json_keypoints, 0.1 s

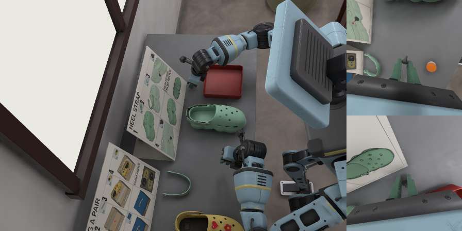R 586 -381 25, 30 -10 -95, -31 -95 0, 15. L 446 44 68, 45 -19 -87, -88 11 -47, 15. Base. Camera 475 583 1341, 13 -51 -85, -99 -3 -13
{"right": {"points": [550.0, -369.2, 138.7, 591.7, -363.9, 24.9, 580.8, -397.6, 24.9]}, "left": {"points": [392.5, 66.1, 172.7, 430.5, 45.4, 59.4, 461.5, 41.6, 76.1]}, "base": [0.0, 0.0, 0.000]}

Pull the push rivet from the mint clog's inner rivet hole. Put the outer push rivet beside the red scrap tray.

{"right": {"points": [550.4, -369.6, 129.7, 589.3, -372.3, 15.8, 583.4, -391.8, 16.0]}, "left": {"points": [384.4, 75.9, 170.5, 432.3, 56.9, 61.7, 449.6, 54.7, 71.5]}, "base": [-0.1, 0.1, 0.000]}
